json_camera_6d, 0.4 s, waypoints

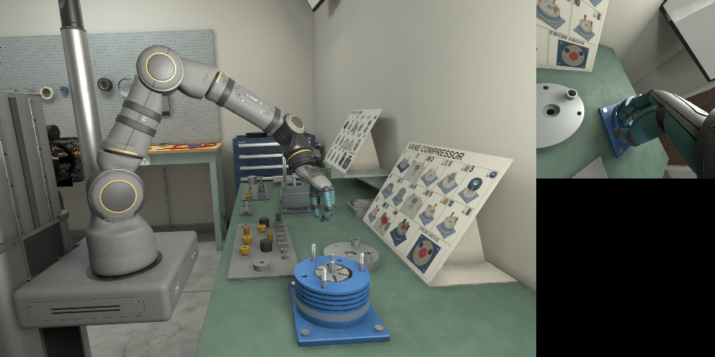R 120 82 709, 3 98 19, 50 15 -85, 13, tips 13 27 104, 20 52 106, 5 52 105. Base. Camera 368, -4 -98 -20
{"arm": {"position": [0.120, 0.082, 0.709], "rotation": [0.867, -0.123, 0.483, 0.498, 0.148, -0.855], "gripper": 0.013, "thumb": [0.013, 0.027, 0.104], "index": [0.020, 0.052, 0.106], "middle": [0.005, 0.052, 0.105]}, "base": [0.000, 0.000, 0.000]}

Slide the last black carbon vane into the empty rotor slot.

{"arm": {"position": [0.129, 0.060, 0.819], "rotation": [0.248, -0.204, 0.947, 0.968, 0.011, -0.251], "gripper": 0.013, "thumb": [0.013, 0.026, 0.104], "index": [0.020, 0.052, 0.105], "middle": [0.005, 0.052, 0.105]}, "base": [0.000, 0.000, 0.000]}
